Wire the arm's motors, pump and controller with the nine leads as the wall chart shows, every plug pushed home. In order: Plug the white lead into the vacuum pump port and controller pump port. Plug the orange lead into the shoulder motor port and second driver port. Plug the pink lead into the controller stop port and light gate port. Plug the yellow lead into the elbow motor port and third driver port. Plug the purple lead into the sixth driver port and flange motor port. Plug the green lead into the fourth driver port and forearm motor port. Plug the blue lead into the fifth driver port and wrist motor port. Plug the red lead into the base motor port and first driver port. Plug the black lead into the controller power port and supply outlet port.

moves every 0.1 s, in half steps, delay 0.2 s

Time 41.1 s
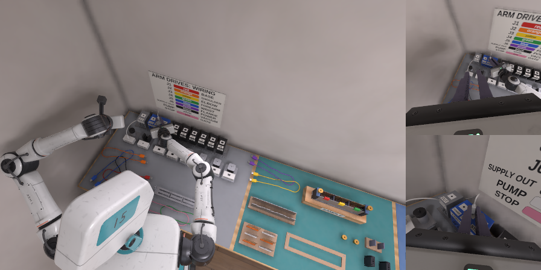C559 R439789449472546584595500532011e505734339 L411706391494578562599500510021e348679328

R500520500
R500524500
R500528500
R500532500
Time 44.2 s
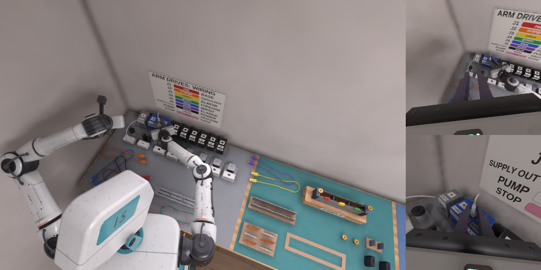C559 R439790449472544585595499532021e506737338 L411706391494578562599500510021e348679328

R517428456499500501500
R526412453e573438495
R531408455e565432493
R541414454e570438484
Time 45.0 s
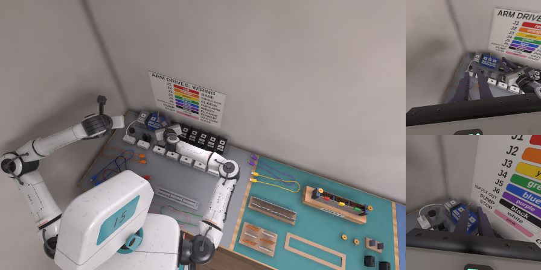C559 R456757428472544585595500531021e536716332 L411706391494578562599500510021e348679328

R569442442e572464447
R569444442e571464440
R571444440e569468433
R571444440e566474428
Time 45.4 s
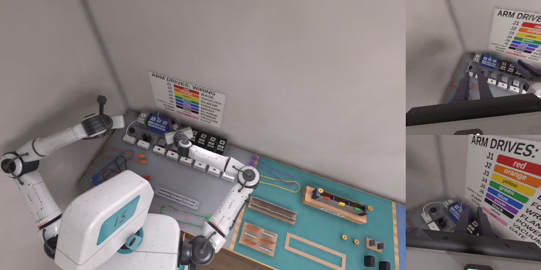C559 R469745416472544585595500531021e552708320 L411706391494578562599500510021e348679328

R569444442e562480423
R568444440e557486419
R568444440e549486417
R569444442
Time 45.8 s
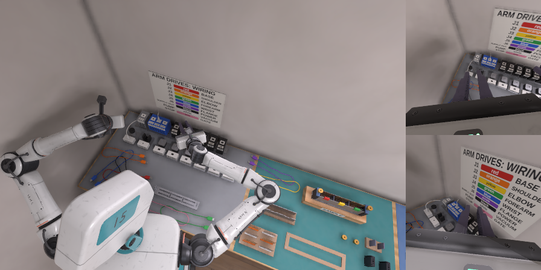C559 R486731401472544585595500532021e566704303 L411706391494578562599500510021e348679328

R569444442
R571442440
R571442440
R565446443
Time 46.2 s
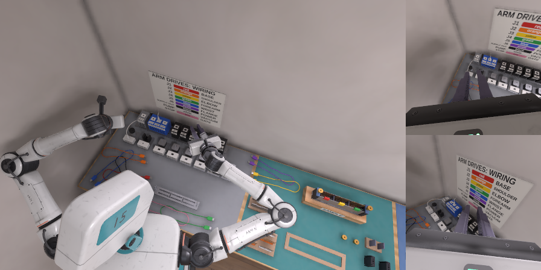C559 R499721389472544585595500531021e575705284 L411706391494578562599500510021e348679328

R558450450
R544462462
R530476477
R515488490
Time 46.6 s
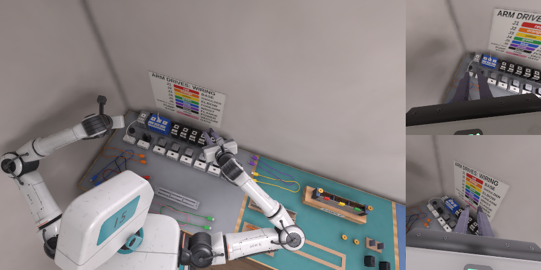C559 R512710378472544585595500532021e578710271 L411706391494578562599500510021e348679328

R506496497
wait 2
B499500500
B492500500
B479500500
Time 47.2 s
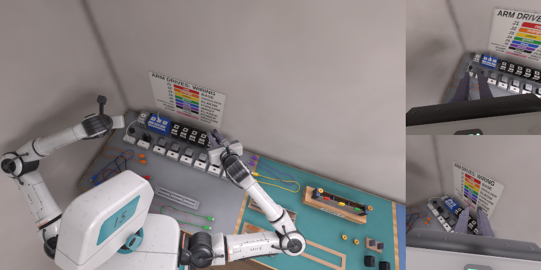C559 R514709377472544585595500532021e579711269 L411706391494578562599500510021e348679328

B466500500
B456500500
B447500500
B441500500
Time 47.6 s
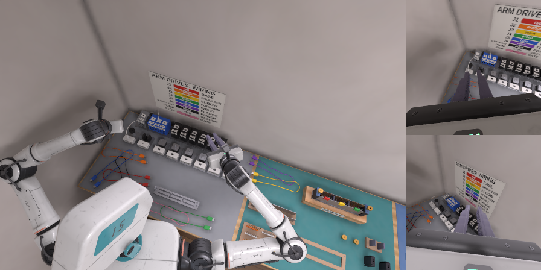C559 R513709366472544585595500532021e578711256 L410707381494578562599500510021e347679314

R500498497 B438500500
B438500500
B441500500
B446500500
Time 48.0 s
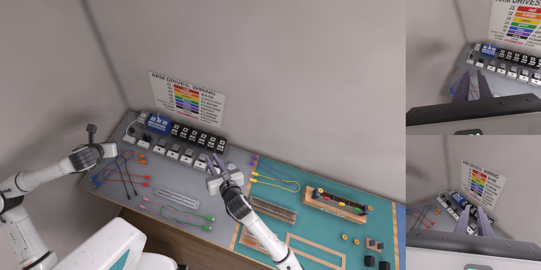C559 R511709336472544585595500532021e576711229 L408706351494578562599500510021e345679288

B454500500
B463500501
B475500501
B488500500
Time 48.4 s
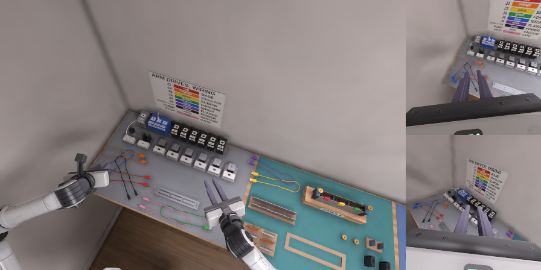C559 R510708317472544585595500532021e575711208 L407706331494578562599500510021e344679267

B497500494
B501500481
B501500464
R503500497 L504498498 B500500449
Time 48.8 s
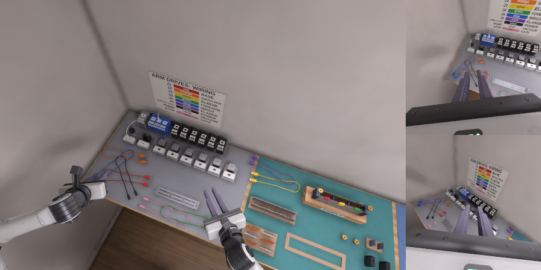C559 R511709312473544585595500530021e575711202 L408706327495578562600500509021e345679266

R504500496 B499500440
L503500500 B499500436
B500500439
B500500448
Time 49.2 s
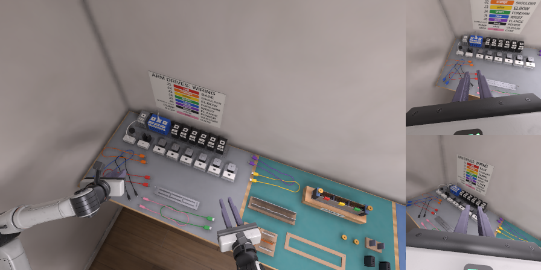C559 R530709298487544589599500515021e575711177 L431706330505578562600500493021e360679280

B500500462
L497500500 B500500479
R497500503 B503500494
L496500502 B511500501
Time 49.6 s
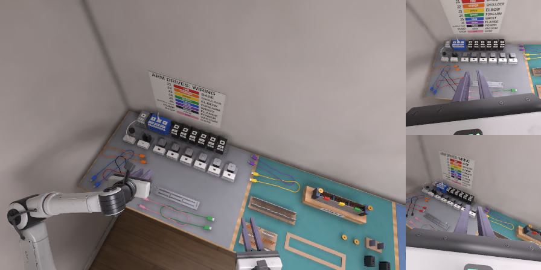C559 R544709284499544590600500501021e572711160 L451706329513578561598500479021e372679289

R499500504 B524500502
B537500500
B548500499
B556500499
